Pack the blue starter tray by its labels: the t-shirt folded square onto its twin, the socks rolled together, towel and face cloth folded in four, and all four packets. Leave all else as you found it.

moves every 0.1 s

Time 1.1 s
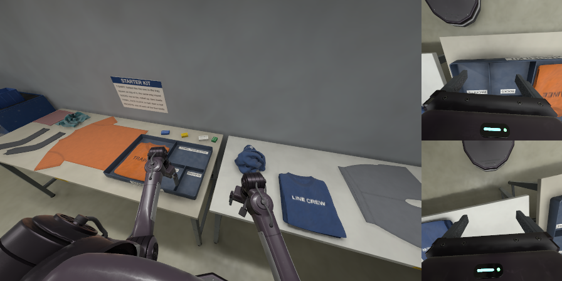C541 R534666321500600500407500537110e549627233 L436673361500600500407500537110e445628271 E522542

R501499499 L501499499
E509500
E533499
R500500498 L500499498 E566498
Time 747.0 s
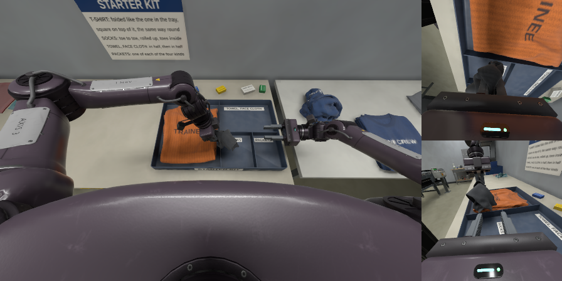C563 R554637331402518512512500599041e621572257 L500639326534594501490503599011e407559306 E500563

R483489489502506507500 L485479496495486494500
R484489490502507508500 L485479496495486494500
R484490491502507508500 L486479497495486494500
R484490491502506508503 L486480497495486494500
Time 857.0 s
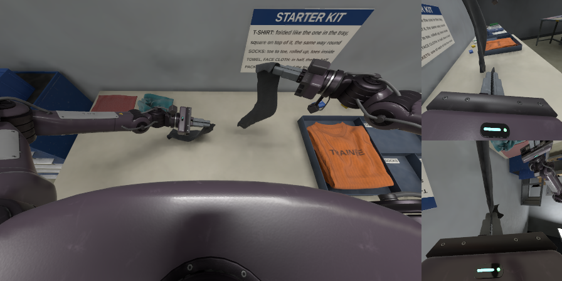C563 R544572350416510554446500416002e625529246 L496631336597524503497525403004e387562291 E500563

L515519477503500501500e508510505
L514517477503500501500
L512516476503500500500
L511515475503500500500
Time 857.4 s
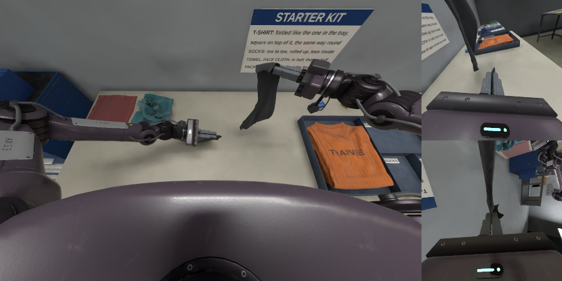C563 R544572350416510554446500416002e625529246 L502639327597525504496529404004e389566292 E500563

L510515473503500500500
L510514472503499500500
L509513471503499500500
L508512470503500500500
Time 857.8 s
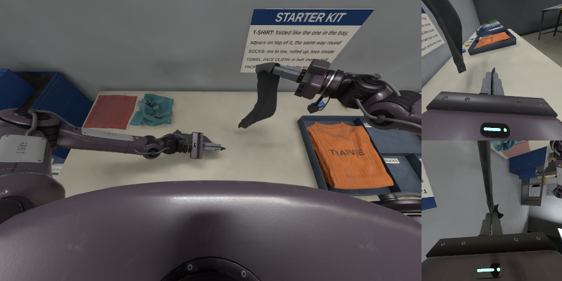C563 R544572350416510554446500416002e625529246 L507646315597525506497533406004e391572291 E500563

L507512469503500500500
L506511469503500500500
L504508474503500500500
L502506480
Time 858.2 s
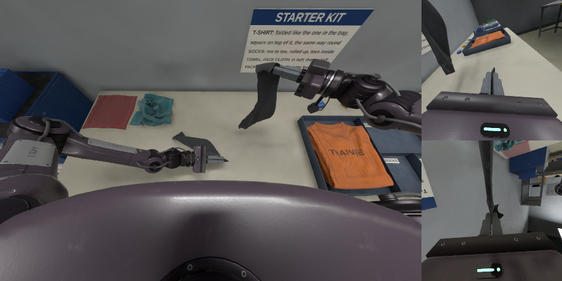C563 R544572350416510554446500416002e625529246 L510651303597525507497537407004e392577290 E500563

L501503490501500500500
hold
L499499499
hold
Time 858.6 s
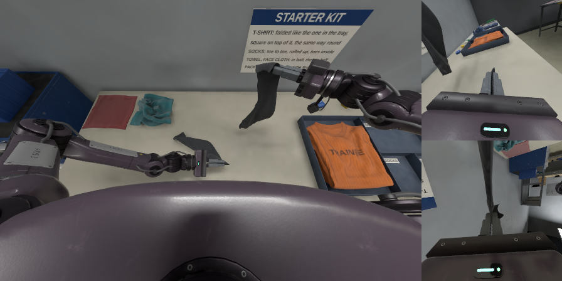C563 R544572350416510554446500416002e625530246 L511651300597525507497538407004e392578289 E500563

hold
hold
hold
L501501497499497500500
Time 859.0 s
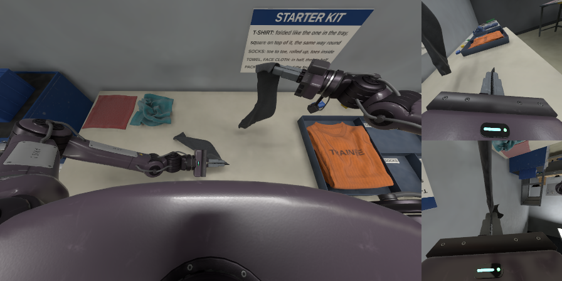C563 R544572350416510554446500416002e625529246 L511651300597525508498538407004e392578289 E500563

L503504494498494500500
L505506490497490500500
L507508488496488501500
L506508488495487501500e506518492
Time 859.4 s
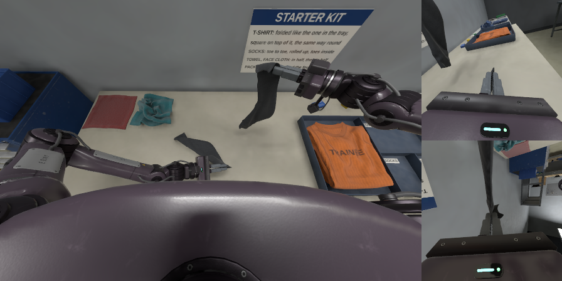C563 R544572350416510554446500416002e625529246 L513655296594527521512532406004e393584286 E500563

L505508489495486500500
L504508489495486500500
L503507489495487499500
L502506490495487498500
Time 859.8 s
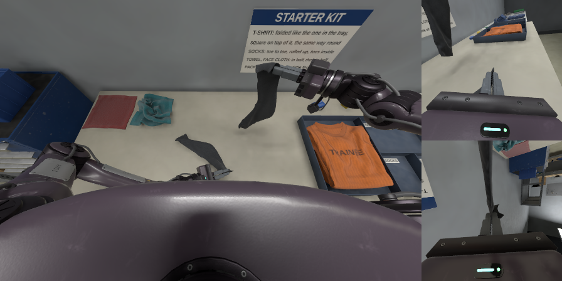C563 R544572350416510554446500416002e625530246 L515658292588528537531524408004e395593281 E500563

L501506490495487499500
L500504492496489499500
L500502495498492499500
L499502497499496500500
